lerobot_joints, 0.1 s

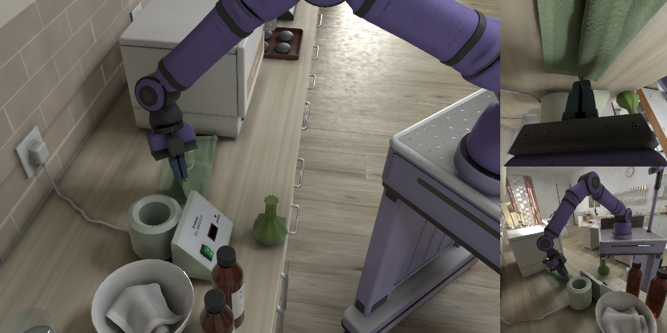R joints 41 57 -1 78 22 60 46, 790 -488 66, 4 38 -92, -98 19 3, 3. Camera 1108 229 772, -43 -61 -67, -81 58 0
{"j1.pos": 41.0, "j2.pos": 57.4, "j3.pos": -0.9, "j4.pos": 78.0, "j5.pos": 22.1, "j6.pos": 59.8, "j7.pos": 46.1, "grip.pos": 3}

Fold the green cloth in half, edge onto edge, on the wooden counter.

{"j1.pos": 42.8, "j2.pos": 63.1, "j3.pos": 1.5, "j4.pos": 69.4, "j5.pos": 23.6, "j6.pos": 66.3, "j7.pos": 45.0, "grip.pos": 0}
